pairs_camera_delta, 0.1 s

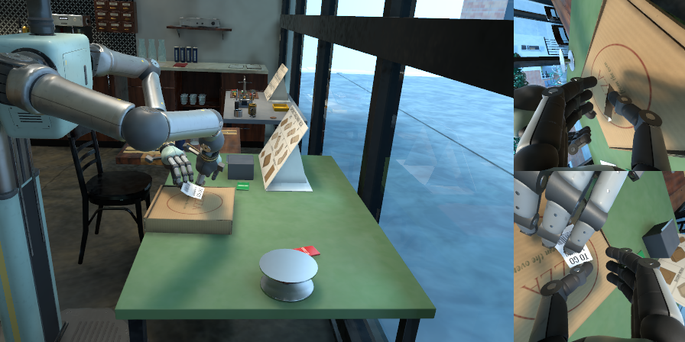R -179 23 1416, -18 50 85, 43 -73 53, 19, tips 0 -19 145, 23 18 147, 0 18 147, -23 18 147. L -253 38 1402, 45 77 -46, -32 62 72, 23, tips 0 23 144, 23 -12 145, 0 -18 147, -23 -16 146. Base. Camera 1459, 4 -93 -36

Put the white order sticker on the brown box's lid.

R: position x=-5 y=+13 z=+5 rotation rx=+0.0 ry=+0.0 rz=-0.1 grip=+1 thumb thumb_x=+0 thumb_y=-1 thumb_z=+0 index index_x=+0 index_y=+0 index_z=+0 middle middle_x=+0 middle_y=+1 middle_z=+0 ring ring_x=+0 ring_y=+1 ring_z=+0 | L: position x=-4 y=+17 z=+6 rotation rx=+0.0 ry=+0.0 rz=-0.1 grip=+12 thumb thumb_x=+0 thumb_y=+10 thumb_z=+0 index index_x=+0 index_y=-7 index_z=+1 middle middle_x=+0 middle_y=-2 middle_z=+0 ring ring_x=+0 ring_y=-4 ring_z=+0 | base forward=+0 left=+0 turn_left=+0.0
